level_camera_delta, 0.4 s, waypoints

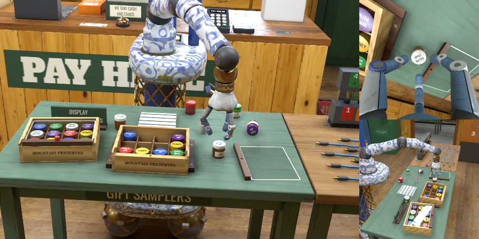R 164 666 1317, 1 100 1, 100 -1 -3, 52, tips 0 -34 146, 30 17 147, -29 17 146. Base. Camera 760, 2 43 90, 100 -4 0

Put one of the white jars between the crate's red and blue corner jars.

R499533500500500501499t500501500i498499500m500500500 B500500500
